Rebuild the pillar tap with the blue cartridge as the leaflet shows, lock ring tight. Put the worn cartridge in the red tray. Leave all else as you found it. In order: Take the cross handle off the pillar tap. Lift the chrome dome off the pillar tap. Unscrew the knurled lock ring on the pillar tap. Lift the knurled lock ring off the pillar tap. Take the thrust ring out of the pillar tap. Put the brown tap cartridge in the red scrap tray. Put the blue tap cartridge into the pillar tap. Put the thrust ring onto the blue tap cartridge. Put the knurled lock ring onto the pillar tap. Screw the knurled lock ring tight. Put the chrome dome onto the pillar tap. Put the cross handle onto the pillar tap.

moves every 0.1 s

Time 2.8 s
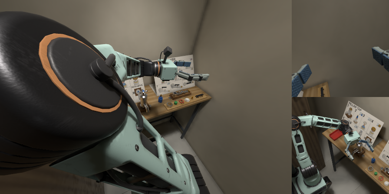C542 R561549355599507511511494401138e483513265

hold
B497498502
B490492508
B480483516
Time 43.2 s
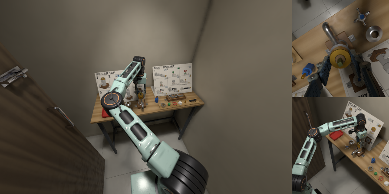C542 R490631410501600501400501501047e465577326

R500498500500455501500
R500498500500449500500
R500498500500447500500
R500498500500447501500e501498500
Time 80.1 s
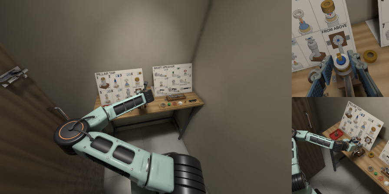C542 R491630407483560578598500522037e443576288

hold
R500501500500500500500
hold
hold
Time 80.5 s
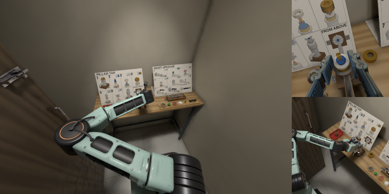C541 R491630407483560578598500521037e443577288

R500501500500500500518
hold
hold
hold
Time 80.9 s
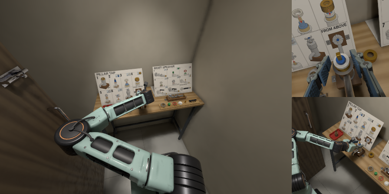C542 R491630407483560578598500521055e443577288

R500498499499500500500
R502494492498497498500e500496499
R504489484496493496500e501492500
R505488482494489493500
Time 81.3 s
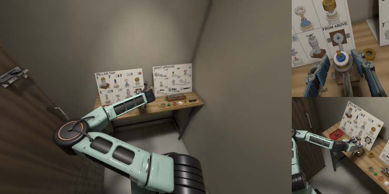C541 R492628403481563576596498526055e443575288

R507488484492487492500
R509490489491486491500
R509494496491485491500
R509498502491485491500
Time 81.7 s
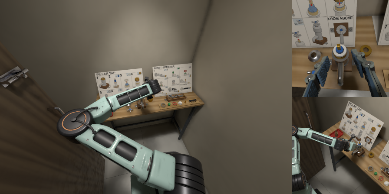C541 R495624398476574563588490546055e447569295

R509500507491486491503
R509503511492486491500
R509505513492486491500e517503531
R509506516492486491500e518505531
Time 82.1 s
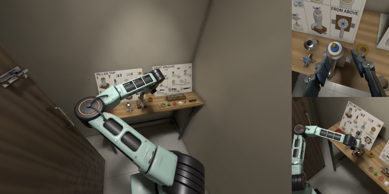C541 R499625403475585547574485566055e454568308

R510506518492486491504e520505531
R509507518492486492500e521506530
R509507518492486492500
R510507519492486491500
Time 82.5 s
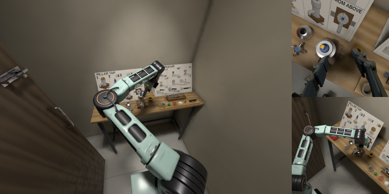C542 R504627411479593529556487582060e463570322

R510507519493486491500
R510509518493486492500
R510511518492486491504
R510514519492486491500
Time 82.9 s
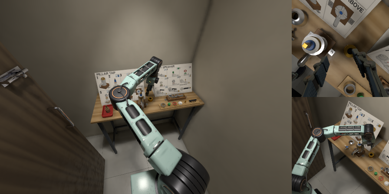C541 R508631419488598513535492593060e474574333

R509519519493486491500
R508530517493487492500
R507538514495489494500
R504536509498494497500
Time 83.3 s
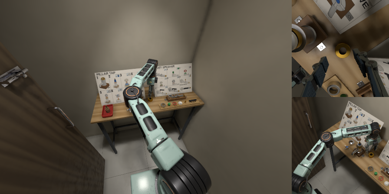C542 R512644426499600500515500599063e486582342

R501525503500498499500
R499513500
R499504500
hold
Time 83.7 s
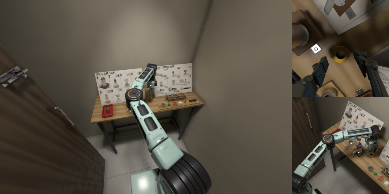C542 R512651427500600500513500599064e486585343

hold
R500510501e501508502
R500519502e501513501
R500519501e500512501
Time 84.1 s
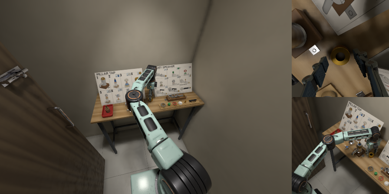C542 R512655427500600500513500599064e486588343

R500511500500500500500
hold
R500502500
R500500500500500500460
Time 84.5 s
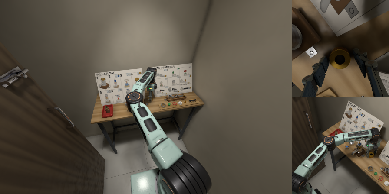C542 R512659427500600500513500599064e486590343

R500500500500500500460
R500500500500500500460
R500500500500500500460
R499500500500500500460
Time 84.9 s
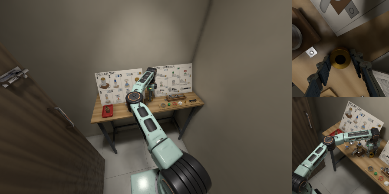C542 R512659427500600500513500599048e486590343

R500500500500500500490
R500500500500500500490
R500500500500500500490
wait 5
R500487500
R500473500
